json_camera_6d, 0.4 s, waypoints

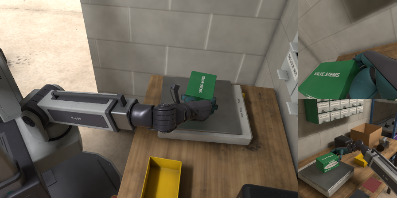R 189 -3 931, 16 -32 94, 98 17 -11, 93, tips 14 -11 121, 22 99 119, 3 97 124, -13 98 121, -28 94 102. Camera 797, 0 -71 -70
{"arm": {"position": [0.189, -0.003, 0.931], "rotation": [0.123, -0.934, -0.336, 0.980, 0.168, -0.109], "gripper": 0.093, "thumb": [0.014, -0.011, 0.121], "index": [0.022, 0.099, 0.119], "middle": [0.003, 0.097, 0.124], "ring": [-0.013, 0.098, 0.121], "little": [-0.028, 0.094, 0.102]}}

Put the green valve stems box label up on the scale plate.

{"arm": {"position": [0.188, 0.011, 0.945], "rotation": [0.117, -0.938, -0.326, 0.980, 0.162, -0.116], "gripper": 0.080, "thumb": [0.014, 0.026, 0.123], "index": [0.021, 0.078, 0.122], "middle": [0.005, 0.071, 0.121], "ring": [-0.012, 0.087, 0.122], "little": [-0.027, 0.094, 0.102]}}
